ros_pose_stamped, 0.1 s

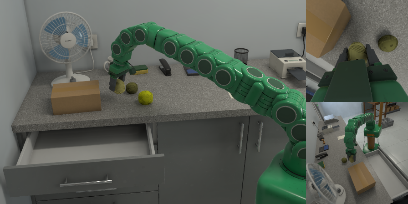R 938 92 992, 26 2 -96, 9 -100 0, 54. Camera -233 1212 1716, 57 -68 -45, -77 -63 -3
pose: {position: {x: 0.9383, y: 0.0918, z: 0.9916}, orientation: {x: -0.990, y: -0.044, z: -0.133, w: 0.007}}
gripper: {position: 0.0537}

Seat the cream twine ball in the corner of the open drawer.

pose: {position: {x: 0.9280, y: 0.0992, z: 0.9912}, orientation: {x: -0.991, y: -0.039, z: -0.129, w: 0.006}}
gripper: {position: 0.0494}
